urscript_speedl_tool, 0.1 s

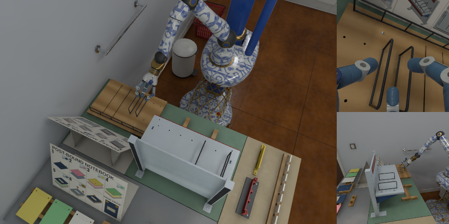R -146 1155 737, -44 65 -62, -81 1 59, 44, tips 0 -31 147, 26 15 147, -26 15 147. Base. Camera 1264, 0 88 48, 100 -1 0

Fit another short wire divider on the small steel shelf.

speedl(in_tool([-0.043, 0.010, 0.077, 0.00, 0.00, 0.00]), a=5)
rq_move(183)
set_thumb([0.000, 0.031, 0.000])
set_index([-0.030, -0.021, 0.000])
set_middle([0.037, -0.023, -0.001])
set_base([0.000, 0.000, 0.00])
